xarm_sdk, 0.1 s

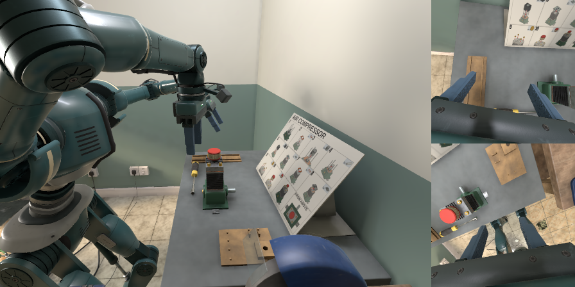R 402 -71 279, 0 1 -100, -22 -97 -1, 60. L 490 308 213, 49 -9 -87, -18 -98 0, 98. Base. Camera 432 -598 497, 4 92 -38, 100 -5 -1
right.set_servo_cartesian([402.0, -70.7, 278.9, -179.6, -0.1, -13.0])
right.set_gripper_position(463)
left.set_servo_cartesian([490.2, 308.2, 212.5, -179.8, -30.1, -10.4])
left.set_gripper_position(761)
base.move(0.0, 0.0, 0.0)

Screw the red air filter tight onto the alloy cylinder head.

right.set_servo_cartesian([398.1, -80.5, 281.9, -179.9, 0.4, -8.0])
left.set_servo_cartesian([490.4, 308.5, 212.3, -179.8, -30.1, -10.4])
